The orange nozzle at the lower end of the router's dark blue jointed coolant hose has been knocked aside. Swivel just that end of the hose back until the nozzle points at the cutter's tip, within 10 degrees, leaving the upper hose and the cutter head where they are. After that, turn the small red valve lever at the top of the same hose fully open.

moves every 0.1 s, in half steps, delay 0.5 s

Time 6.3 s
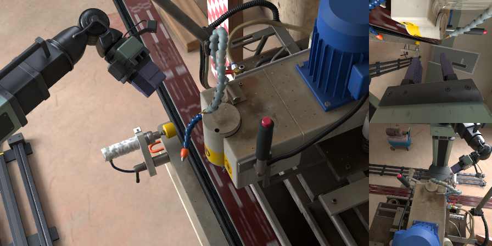C556 R465770456570544444543411483042e415747465

R500552500e500544500
R500550500e500544500
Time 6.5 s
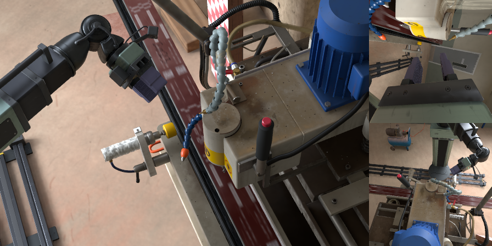C556 R465775456570544444543411483042e415752465

R500550500e500544500
R499550502e500544500
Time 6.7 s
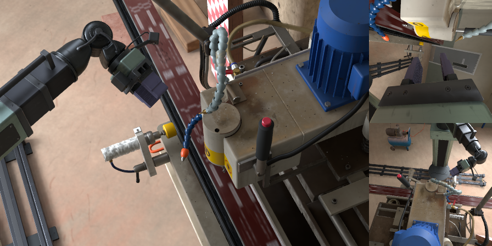C556 R465780456570544444543411483042e415757465

R499550502e500544500
R500552500e500544500
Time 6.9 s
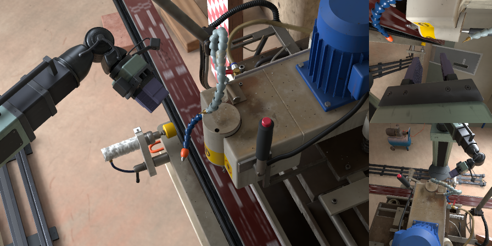C556 R465786456570545444543411483042e415762465

R500550500e500544500
R500548500e500544500
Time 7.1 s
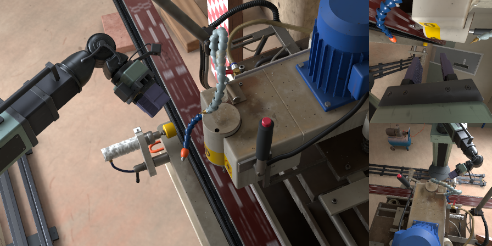C556 R465790456570545444543411483042e415767465

R500550500e500544500
R500550500e500544500
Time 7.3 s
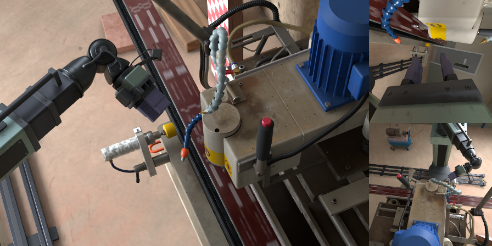C556 R465795456570545444543411483042e415772465

R500550500e500544500
R500550500e500544500
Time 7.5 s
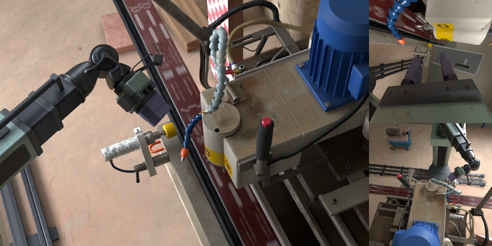C556 R465801456570545444543411483042e415777465

R500548500e500544500
R500542500e500544500
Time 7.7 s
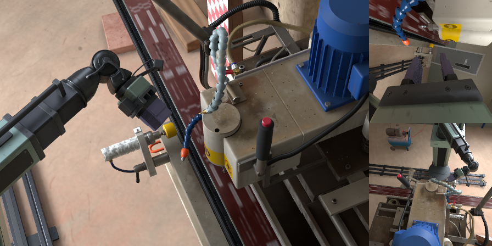C556 R465805456570544444543411483042e415782465

R500536500e499542502
R500528500e500530500
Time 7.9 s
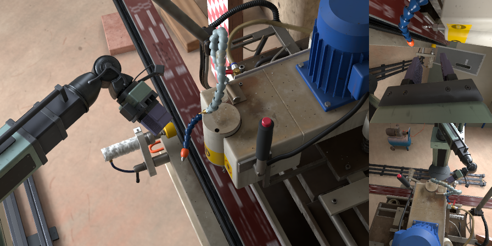C556 R465810456570544444543411483042e415787465

R500516500e500518500
R500508500e500508500
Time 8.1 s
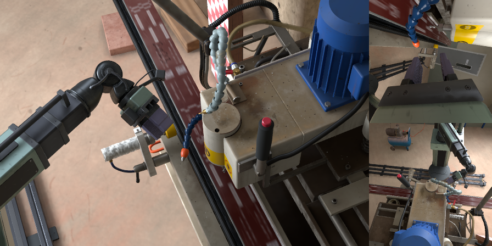C556 R465815456570544444543411483042e415792465

hold
hold
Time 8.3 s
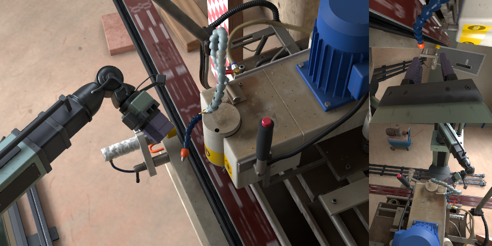C556 R465820456570543443542411484042e415797465

hold
R531520494508500510500
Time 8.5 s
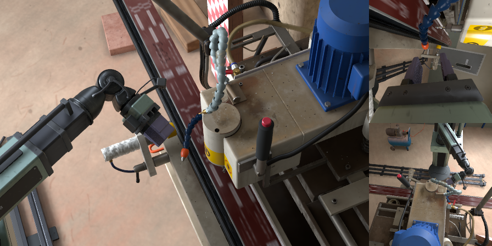C556 R465822456570543443542410484042e415801465

R560538488515500520500
R558540489517498521500
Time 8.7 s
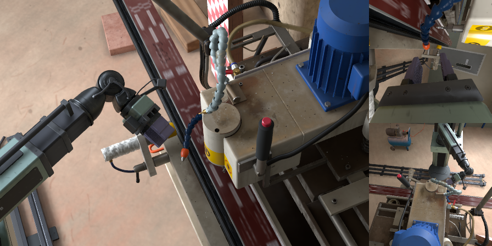C556 R465823456570543443542410484042e415802465

R539530493515498517500
R528522495511500512500
R519516496508500510500
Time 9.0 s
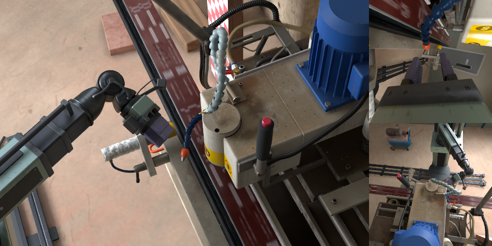C556 R465823456570543443542411484042e415802465

R508508498
hold
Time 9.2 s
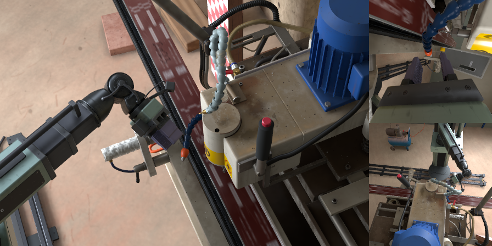C556 R472827455567551446548415479042e422802463

R500500500
hold
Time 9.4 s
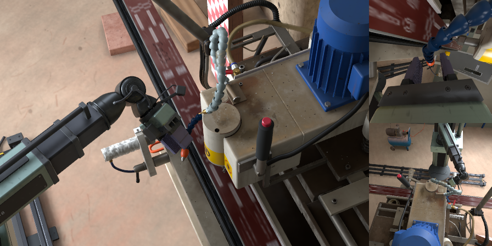C556 R476830454564558449554419475042e427802462

hold
hold
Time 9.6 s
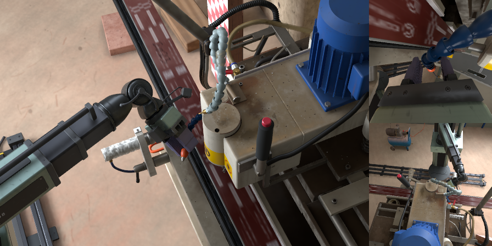C556 R479832453561562451557422473042e430802461

R500500500500500500460
R500500500500500500460
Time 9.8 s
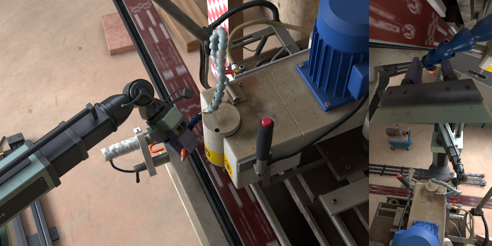C556 R479833453561563451557423472042e431802461

R500500500500500500460
hold
R500500500500500500474
hold
R507498500499482497500
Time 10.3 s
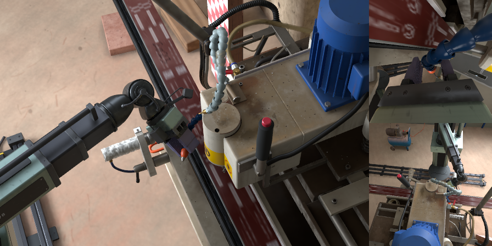C556 R479833453561563451557423472042e431802461

R519494501498450496500
R528492505498428496500
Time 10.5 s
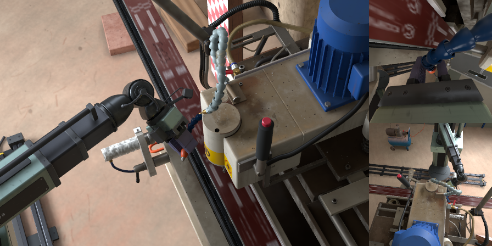C556 R479833453561563451557423472020e431802461

R532492510496420495500
R532494517498416496500
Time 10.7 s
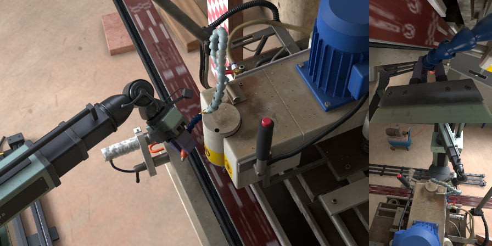C556 R479833453561563451557423472019e430802461

R530494521498416496500
R522492518499434494500
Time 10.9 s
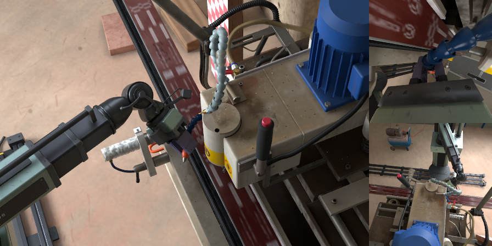C556 R480833453565563457559423477019e430802459

hold
R501492506499488494500
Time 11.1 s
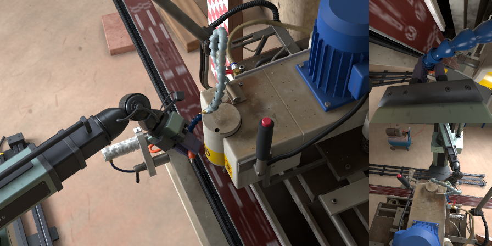C556 R484833453574563476563423494019e428802452

hold
R498492503
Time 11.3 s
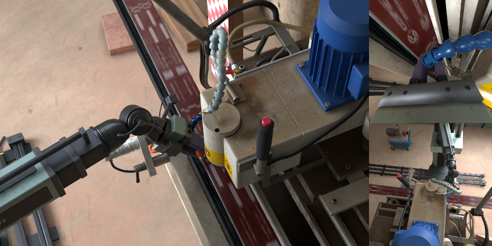C556 R487833455578563499562423513019e428802443

hold
R498492503501494496500
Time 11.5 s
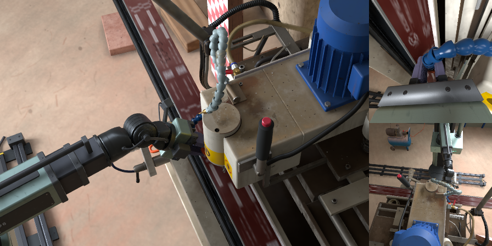C556 R489833456577563514559423524019e430802437

R499492504501488496500
R501492506499488494500
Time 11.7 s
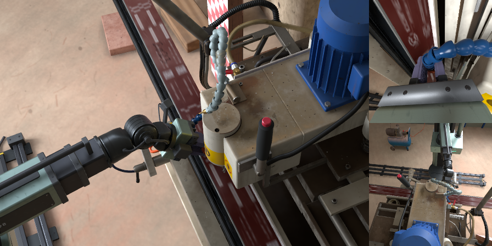C556 R489833456577562515558423525019e430802436

hold
R498492503
hold
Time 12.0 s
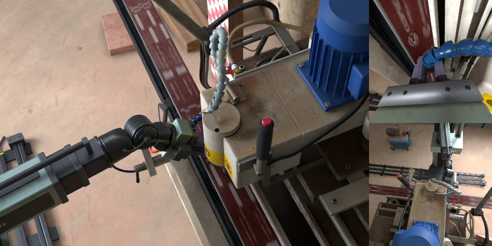C556 R489833456577562515558423525019e430802436

hold
R498492503499496494523
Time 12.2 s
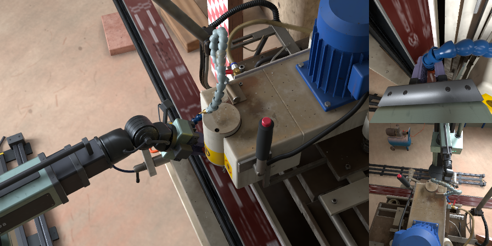C556 R490833456576562517557423526019e431802436

hold
hold
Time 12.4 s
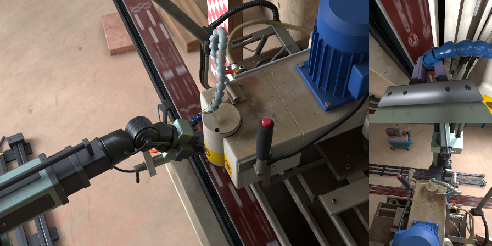C556 R490833456576562518557423527019e431802435

hold
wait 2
R493496495501502498500
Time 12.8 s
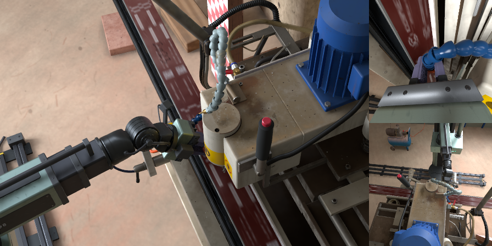C556 R490833456576562518557423527019e431802435

R482490490502508494500
R471482485502514490500
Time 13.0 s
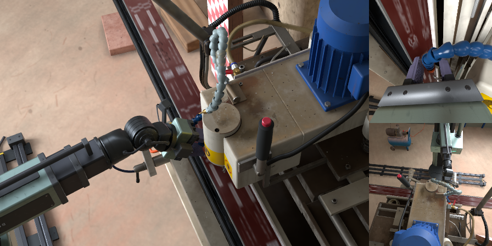C556 R489832457577561519555422528042e430802435

R465478480503518485500
R462476478503520482500
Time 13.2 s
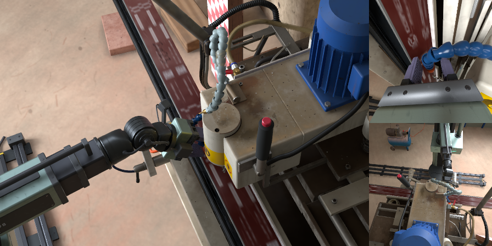C556 R490832457577561519555421529042e430802435

R459476479501522484500
R468482483502518487500
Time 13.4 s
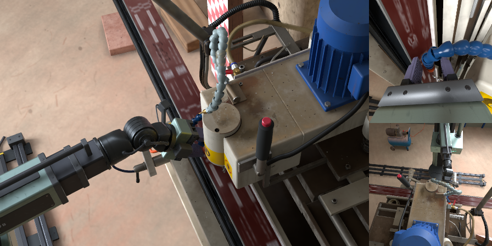C556 R489832457578560519554421528042e430802435

R484490491
hold
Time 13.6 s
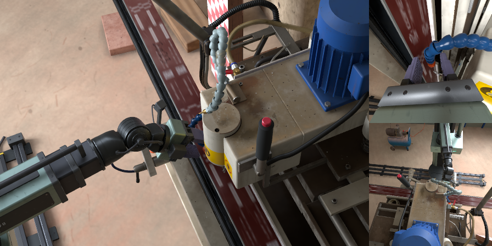C556 R486830455581557515553419525042e425802435

hold
hold
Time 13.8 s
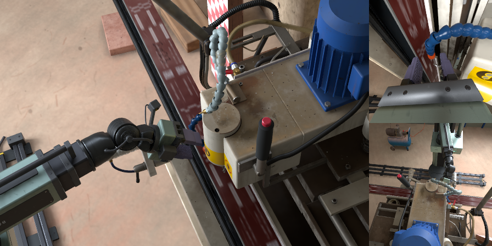C556 R482827453585551509549415520042e419802434

R501496498
R500486500e500486500
